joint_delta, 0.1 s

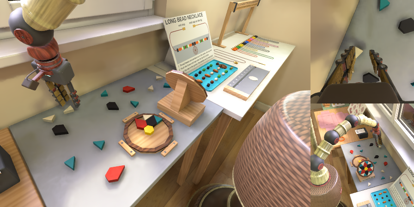R joints -55 55 16 57 -17 46 104, 541 622 820, 24 -2 -97, -60 -79 -13, 40. Torso joints 223. Camera 7 527 1202, 69 -33 -64, -39 -92 5

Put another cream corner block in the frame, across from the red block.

R497505499494491499514500
